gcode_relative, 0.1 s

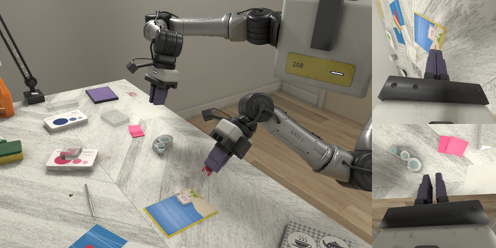R 451 -359 120, 23 -6 -97, -22 -97 0, 11. L 576 -72 74, 69 -22 -69, -66 21 -72, 0. Base. Camera 1163 271 551, -71 -52 -48, -60 80 2

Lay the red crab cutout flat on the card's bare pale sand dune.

T2 G91 G1 X15.0 Y8.3 Z-7.8 A0.1 B0.2 C0.0 S0.0
